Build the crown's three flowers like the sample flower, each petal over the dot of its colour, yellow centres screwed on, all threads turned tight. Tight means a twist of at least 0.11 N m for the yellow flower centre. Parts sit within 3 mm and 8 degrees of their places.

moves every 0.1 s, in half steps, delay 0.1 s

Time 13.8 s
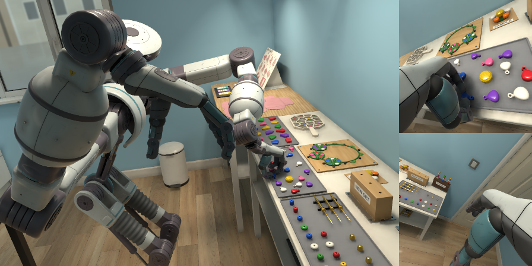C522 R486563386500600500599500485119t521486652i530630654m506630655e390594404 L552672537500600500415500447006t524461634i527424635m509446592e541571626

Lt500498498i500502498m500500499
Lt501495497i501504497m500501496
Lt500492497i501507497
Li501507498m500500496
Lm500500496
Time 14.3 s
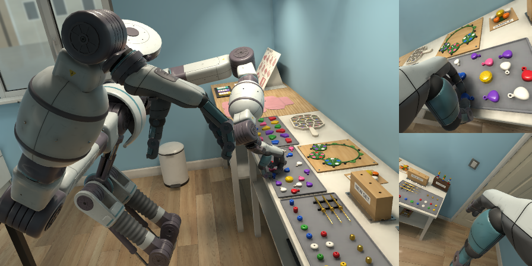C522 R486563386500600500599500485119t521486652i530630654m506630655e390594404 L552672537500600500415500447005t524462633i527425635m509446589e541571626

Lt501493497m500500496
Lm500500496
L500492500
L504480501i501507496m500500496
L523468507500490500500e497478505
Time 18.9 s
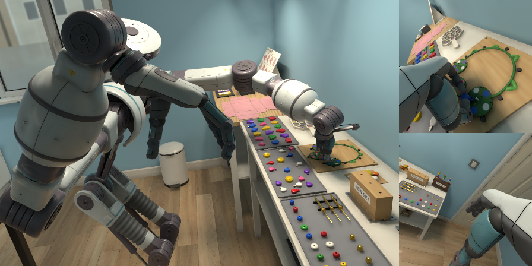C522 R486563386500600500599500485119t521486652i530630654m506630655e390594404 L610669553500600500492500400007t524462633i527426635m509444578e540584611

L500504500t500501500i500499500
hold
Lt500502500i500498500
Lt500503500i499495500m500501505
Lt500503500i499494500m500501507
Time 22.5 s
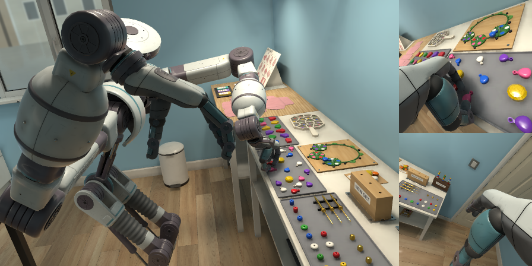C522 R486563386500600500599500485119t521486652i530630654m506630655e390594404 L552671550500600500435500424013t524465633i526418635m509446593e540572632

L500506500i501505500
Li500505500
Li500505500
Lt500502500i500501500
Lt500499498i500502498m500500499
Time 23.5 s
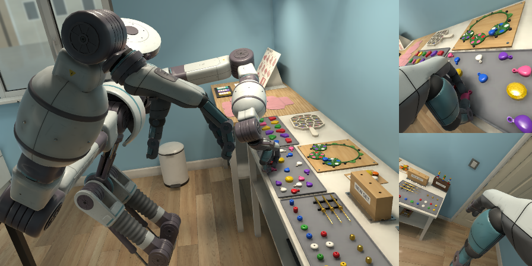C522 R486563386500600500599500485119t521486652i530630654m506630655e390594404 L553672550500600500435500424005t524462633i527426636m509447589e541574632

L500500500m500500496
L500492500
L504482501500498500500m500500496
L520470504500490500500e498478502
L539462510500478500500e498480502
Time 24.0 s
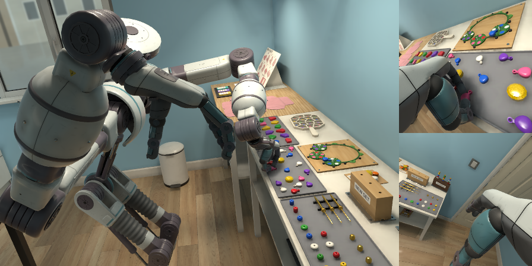C522 R486563386500600500599500485119t521486652i530630654m506630655e390594404 L553670550500600500436500423005t524462634i527426636m509446583e540573633

L562458515500466500500m500499498e499490506
L582464520502456500500e497478493
L595476525502448500500e496468479
L600484522500444498500m500498499e499490473
L597496524500444498500e503518474
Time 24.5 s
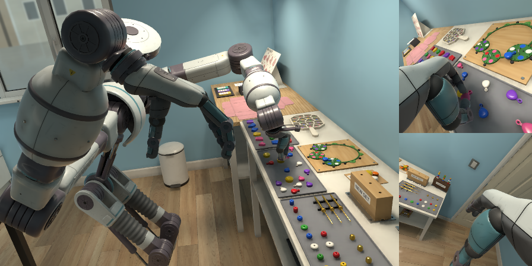C522 R486563386500600500599500485119t521486652i530630654m506630655e390594404 L570661554500600500464500407006t524462634i527426636m509446580e540566631

L597500524500446500500e504528472
L593504525500450500500
L582508520500456498500
L562518515502466498500
L541522508502476498500
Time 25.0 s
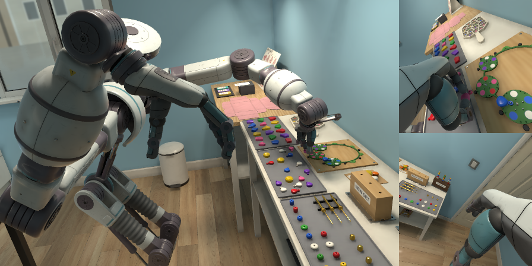C522 R486563386500600500599500485119t521486652i530630654m506630655e390594404 L594661560499600499511499401006t524462634i527426636m509444579e541574623

L522520504501488496500
L506514501
L500508500500500498500
L500506500
L500504500
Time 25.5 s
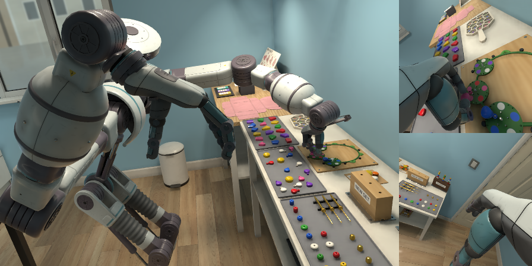C522 R486563386500600500599500485119t521486652i530630654m506630655e390594404 L600665561500600500523500403006t524462634i527426636m509444579e541579619

hold
hold
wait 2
L500502500500502500500
L498504502500504500500
L498506502
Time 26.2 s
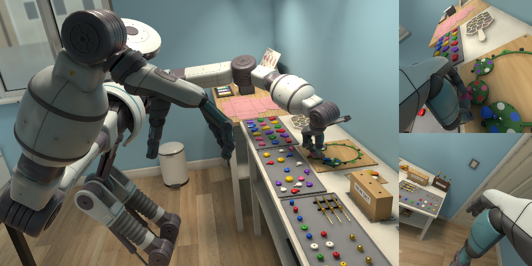C522 R486563386500600500599500485119t521486652i530630654m506630655e390594404 L600666561500600500522500402006t524462634i527426636m509444579e541580619

L500506500
hold
L500502500
hold
hold
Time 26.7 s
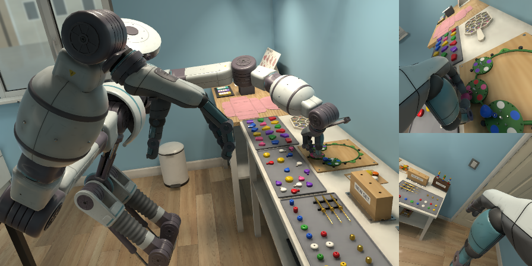C522 R486563386500600500599500485119t521486652i530630654m506630655e390594404 L600667562500600500521500402006t524462634i527426636m509444579e541580619

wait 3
L500502500
L500504500
L500508500
L500508500
L500506500
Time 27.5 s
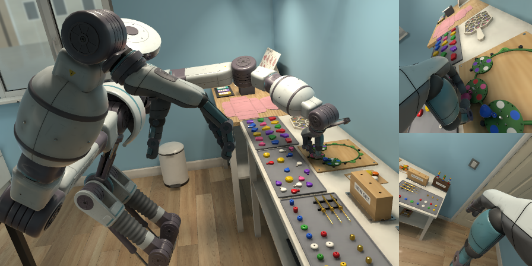C522 R486563386500600500599500485119t521486652i530630654m506630655e390594404 L600668562500600500521500402006t524462634i527426636m509444579e541581619

hold
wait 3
L500502500
Lt501494497i501506497
L500504500t500498499i500502499
Lt500501500i500499500
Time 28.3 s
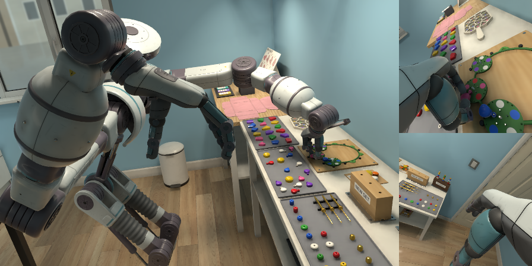C522 R486563386500600500599500485119t521486652i530630654m506630655e390594404 L600669562500600500521500402006t524462634i527426636m509444579e541581619

hold
Lt500502500i500498500
Lt500503500i499495500m500501505
Lt500504500i499493500m500500507
Lt500502500m500500507
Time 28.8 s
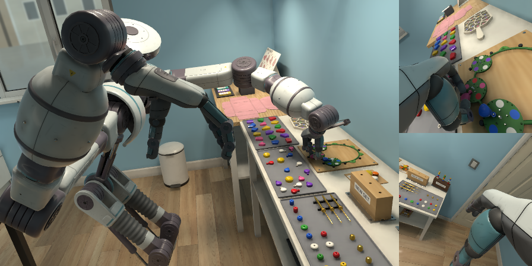C522 R486563386500600500599500485119t521486652i530630654m506630655e390594404 L600669562500600500521500402009t524464634i526424636m509444580e541582619

Lt500500499m500500507
Lt500499500i500500499m500501506
Lm500501505
Lm500501503
L500490500e500488498
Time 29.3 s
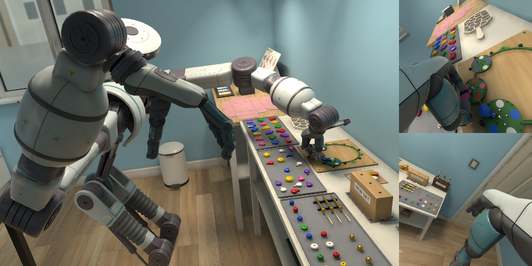C522 R486563386500600500599500485119t521486652i530630654m506630655e390594404 L600669562500600500521500402013t524465633i526419635m509445591e541582619

L497478504500502500500t500501500i500499500e501480504
L485466513500514500500e500464533
L472462529498530500500e500452563
L454474548498550500500e495446595
L440486564500564502500e489448614
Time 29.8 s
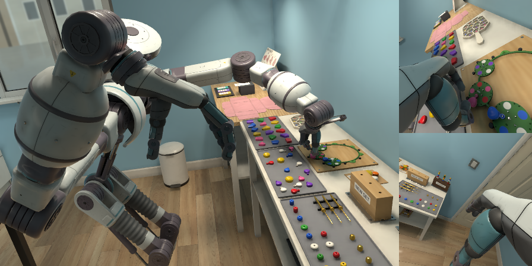C522 R486563385500600500599500485119t521486652i530630654m506630655e390594404 L597664564500600500510500401013t524466633i526418635m509446592e541574626

L430496574500572502500e481450627
L428500575500576502500e472454631
L433506570500572502500e467464622
L434526562500564502500e469486606
L450526545500550502500e473496582
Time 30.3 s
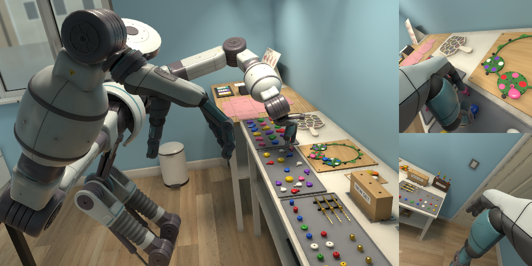C522 R485563386500600500599500485119t521486652i530630654m506630655e390594404 L580662583500600500449500414013t524466633i526418635m509446592e535562658

L467524530500534502500e481500555
L483518515500516502500e490504529
L497504505e496500509
L500500500500500500500
hold
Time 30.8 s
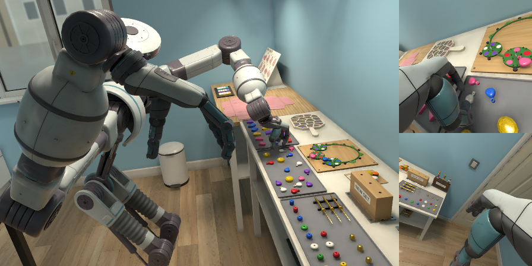C522 R486563386500600500599500485119t521486652i530630654m506630655e389594404 L572668590500600500427500431013t524466633i526418635m509446592e531562671

L500500500
hold
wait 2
L502506498
L505512497500502500500
L505520497
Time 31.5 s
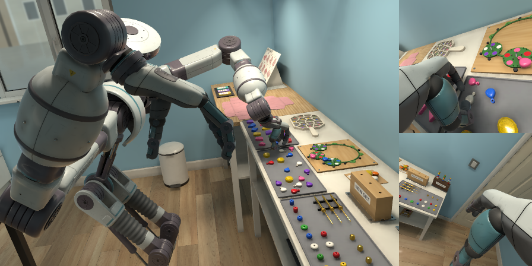C522 R486563386500600500599500485119t521486652i530630654m506630655e390594404 L572668590500600500427500431013t524466633i526418635m509446592e531562671

L502522498t500498500i500502500
L498520500t500495500i500505500
L498514502
Li501505500
Li501505500
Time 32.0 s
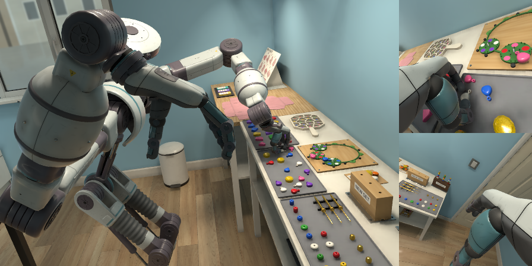C522 R486563386500600500599500485119t521486652i530630654m506630655e390594404 L573672589500600500427500432008t524462633i526422635m509446592e532565670

Lt500499500i501505500
Lt500502499i500501499
Lt500499498i500501498m500500498
Lm500500496
Lt500496499i500504499
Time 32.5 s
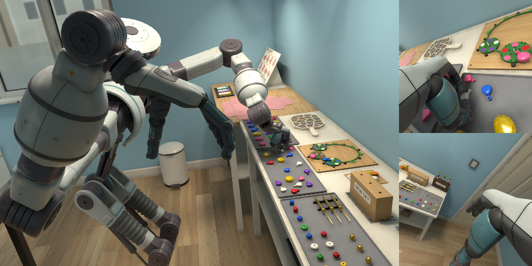C522 R486563386500600500599500485119t521486652i530630654m506630655e389594404 L573673589500600500427500432006t524462633i527426635m509446592e532565670

Lt501496499m500500496
Li501505499m500500496
Lt501494498i501506498m500500496
L500500500m500500496
L500492498t501493497i501507497m500500496
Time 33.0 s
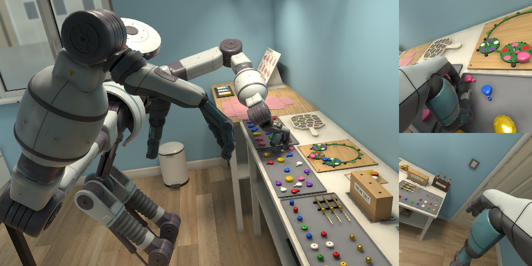C522 R486563386500600500599500485119t521486652i530630654m506630655e389594404 L573672589500600500427500432006t524462633i527426635m509446585e532565670

L504480499500502500500e496482501
L516468501500514500500t501492498m500499497e489472514
L528464502500528500500e484476527
L551456502500546500500e478474540
L562466506500560502500e471478551
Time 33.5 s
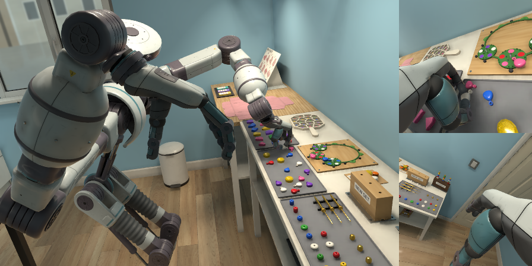C522 R486563386500600500599500485119t521486652i530630654m506630655e390594404 L576666589500600500420500440006t524462634i527426635m509445580e530561672

L572478506498568500500
L579490504498574500500m500499499e472532568
L580496506498576500500e476538560
L580502508498574500500e481526543
L572500506496570499500e486512528
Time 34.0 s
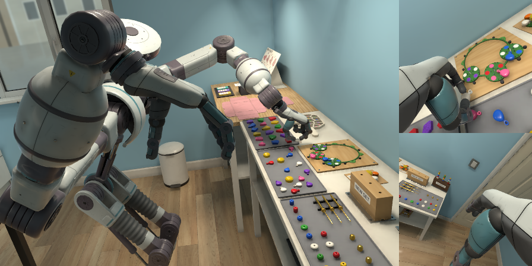C522 R486563386500600500599500485119t521486652i530630654m506630655e390594404 L594661590499600501400499496006t524462634i527426635m509444579e523562686

L566502505496564499500e493504513
L560502504496556499500
L555504503496550499500
L550508504498546500500
L544512503498538500500
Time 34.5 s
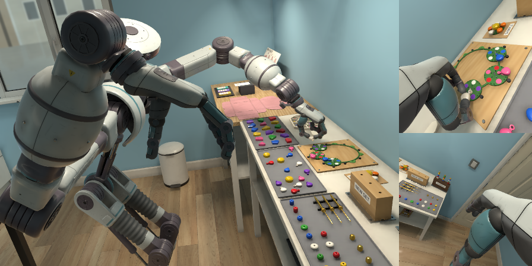C522 R485563386500600500599500485119t521486652i530630654m506630655e390594404 L611661591499600501413499550006t524462634i527426635m509444579e523563688

L534522503498530500500
L520522500498520500500
L508518500
L502510500
L498506500
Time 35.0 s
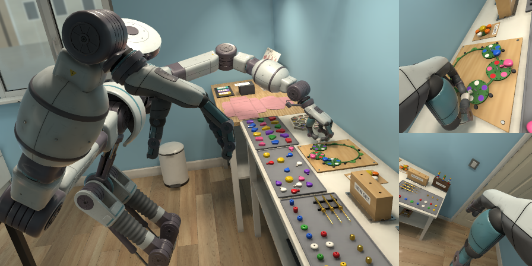C522 R486563386500600500599500485119t521486652i530630654m506630655e390594404 L619665592499600500427499569006t524462634i527426635m509444579e525572686

hold
L500502500
hold
hold
hold
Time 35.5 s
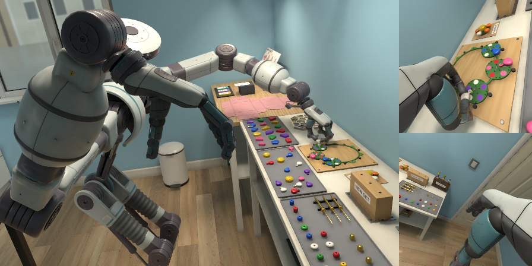C522 R486563386500600500599500485119t521486652i530630654m506630655e390594404 L619666592500600500427500568006t524462634i527426635m509444579e525573686

L502500500500502500500
L502502498
L502506498
L502506500
hold
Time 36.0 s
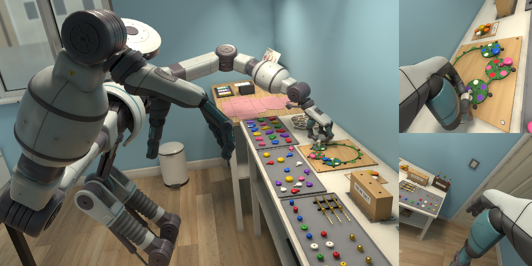C522 R486563386500600500599500485119t521486652i530630654m506630655e390594404 L619667592500600500428500569006t524462634i527426635m509444579e525573685

hold
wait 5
L498502500
L498504500e500494498
L500506500
L500506500
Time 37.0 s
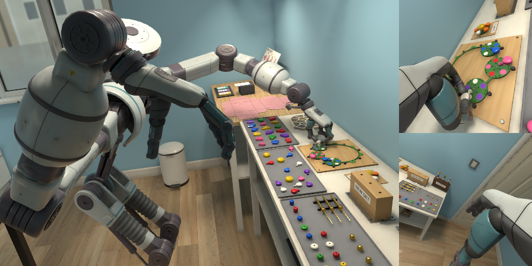C522 R486563386500600500599500485119t521486652i530630654m506630655e390594404 L619668592500600500428500569006t524462634i527426635m509444579e525573685

L500504500
hold
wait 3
L500502500
Lt500494497i501506498
L502502500t500498499i500502499
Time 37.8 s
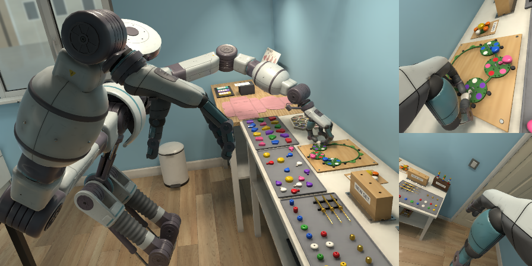C522 R486563386500600500599500485119t521486652i530630654m506630655e390594404 L619669592500600500428500569006t524462634i527426635m509444579e526573685

L502502500t500501500i500499500
L500502500
Lt500502500i500498500
hold
Lt500503500i499495500m500501505
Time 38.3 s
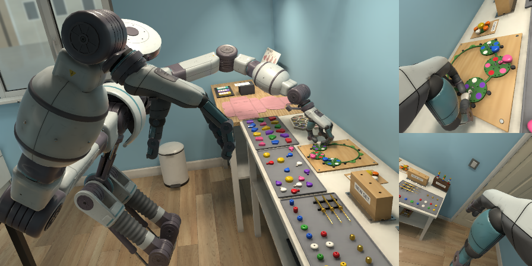C522 R486563386500600500599500485119t521486652i530630654m506630655e390594404 L619669592500600500428500569008t524463634i527425636m509444579e526574685

Li499494500m500500507
Lm500500507
Lt501500500m500500507
Lm500501506
Lm500501505
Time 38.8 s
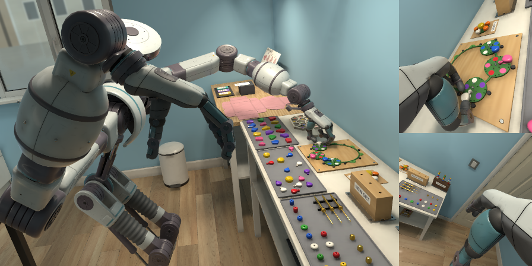C522 R486563386500600500599500485119t521486652i530630654m506630655e390594404 L619669592500600500428500569013t524465634i526418636m509445589e526574685

L500490500
L496478501t500501500
L478466500500498500500
Re500498500 L453464501500494500500m500500501e479458524
L422474501500490500500e469468543
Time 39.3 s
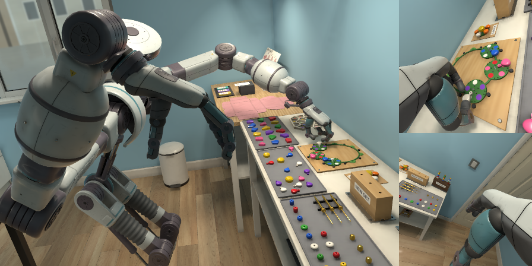C522 R486563386500600500599500485119t521486652i530630654m506630655e390594404 L616664592500600500427500568013t524466634i526418636m509445592e524571687

L402486503500488500500e462488556
L395508504500486500500
L404518501500486500500
L425528499500490502500
L449524500500494502500
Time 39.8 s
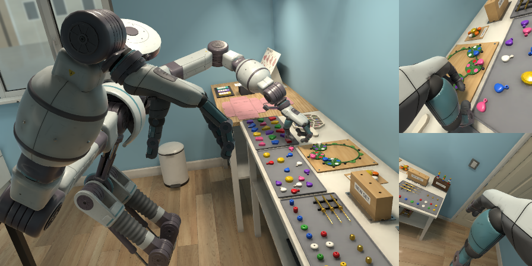C522 R485563386500600500599500485119t521486652i530630654m506630655e390594404 L591664592501600500419501559013t524466634i526418636m509445593e516568699

L473516501
hold
hold
hold
hold
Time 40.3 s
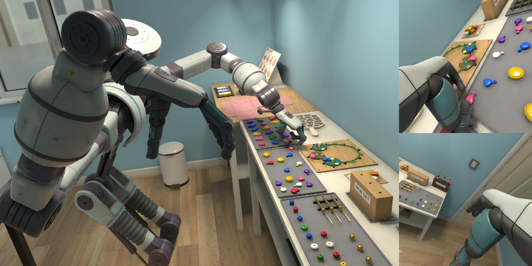C522 R486563386500600500599500485119t521486652i530630654m506630655e390594404 L587667592500600500418500558013t524466634i526418636m509445593e514571702

L498504498500502500500e503496495
L497512495500504500500e505498493
L499518496
L500524500t500498500i501502500
L500518500t500495500i501505500
L500512500i501505500
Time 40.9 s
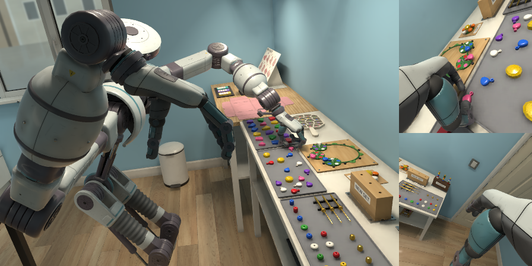C522 R486563386500600500599500485119t521486652i530630654m506630655e390594404 L586670592500600500420500559013t524466634i526419636m509445593e515571701

Li500505500
Li500505500
Lt499498500i500505500
Lt500502499i500501499
Lt500498498i500502498m500500498
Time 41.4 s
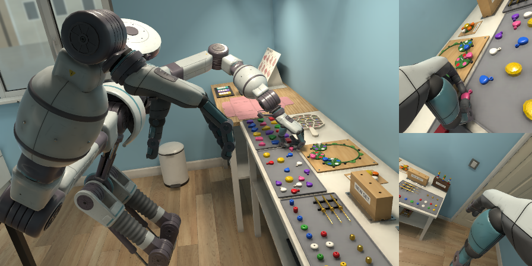C522 R486563386500600500599500485119t521486652i530630654m506630655e390594404 L586672592500600500420500559005t524462634i527426636m509445593e515572701

Lt501495497i501505497m500501496
Lt501493497i501506497
Lm500500496
Lt500492497i501507497m500500496
Lm500500496
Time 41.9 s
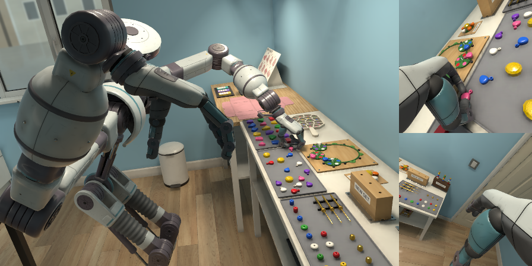C522 R486563386500600500599500485119t521486652i530630654m506630655e390594404 L586672592500600500419500559005t524462633i527426635m509446589e515572701

Lm500500496
L500492500
L500480498500498500500m500500496
L505468493500488500500
L511462484500474500500t501493497m500500497e509486485
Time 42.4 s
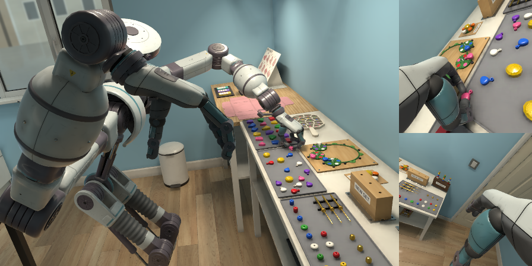C522 R486563386500600500599500485119t521486652i530630654m506630655e390594404 L586670592500600500419500559005t524462633i527426636m509446583e515572701

L520460471500456500500m500499497e523482466
L526462464502442500500e537488446
L529474457502434500500e547492430
L529490455502430498500e554494413
L529500455502430498500e555498401
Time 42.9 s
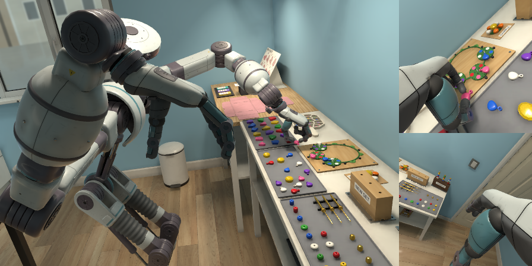C522 R485563386500600500599500485119t521486652i530630654m506630655e390594404 L591661584499600499402499521006t524462633i527426636m509445579e521569691

L529500455502430498500e551506396
L529502459502434498500e545506399
L526506462502442498500e537508405
L518518471502454498500e531516418
L510526482502468500500e520520443
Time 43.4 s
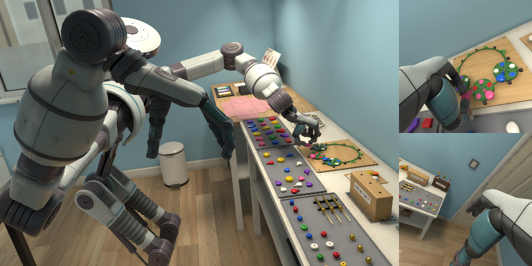C522 R486563386500600500599500485119t521486652i530630654m506630655e389594404 L599661574500600499407499463006t524462633i527426636m509445579e533570667

L506520491502484498500
L507506495
L495520503
L500506500
L500504500
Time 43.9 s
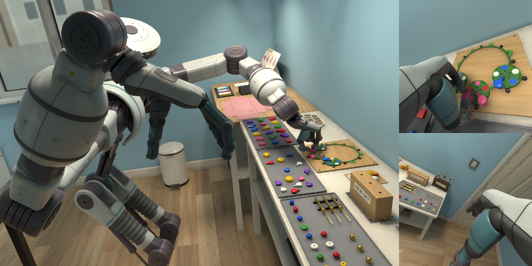C522 R485563386500600500599500485119t521486652i530630654m506630655e389594404 L601665571500600500414500449006t524462633i527426635m509445579e536573659

L500504500
hold
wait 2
L500502500
L498504500500500502500
L498506500
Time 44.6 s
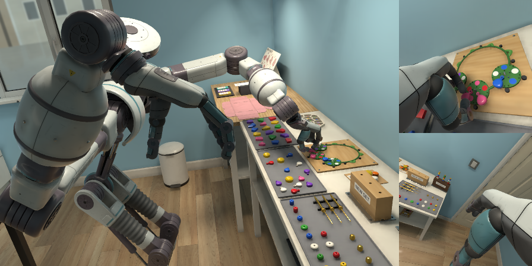C522 R486563386500600500599500485119t521486652i530630654m506630655e389594404 L601666571500600500414500449006t524462633i527426635m509445579e536573659

L500506502
hold
L500502500
hold
hold
hold
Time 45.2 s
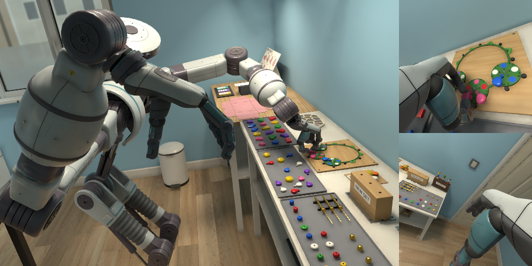C522 R486563386500600500599500485119t521486652i530630654m506630655e389594404 L600667571499600500414499449006t524462633i527426635m509445579e536574659

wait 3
L500502502
L500506502
L500508500
L500506500
hold
hold
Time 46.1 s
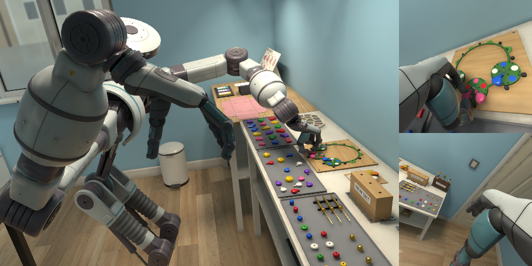C522 R486563386500600500599500485119t521486652i530630654m506630655e389594404 L600668571499600500414499449006t524462633i527426635m509445579e536575659

hold
hold
L500502500
Lt501494498i501506498
L500504500t500498499i500502499
Lt500501500i500499500
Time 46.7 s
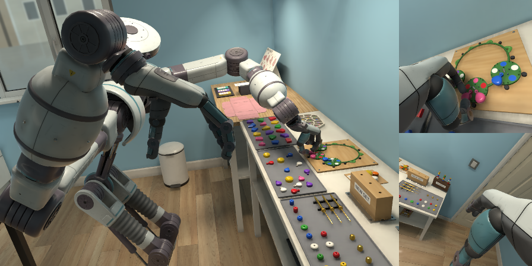C522 R486563386500600500599500485119t521486652i530630654m506630655e389594404 L600669571499600500414499449006t524462633i527426636m509445579e536575659

hold
Lt500502500i500498500
Lt500503500i499495500m500501505
Lt500504500i499494500m500500507
Lt500502500m500499509
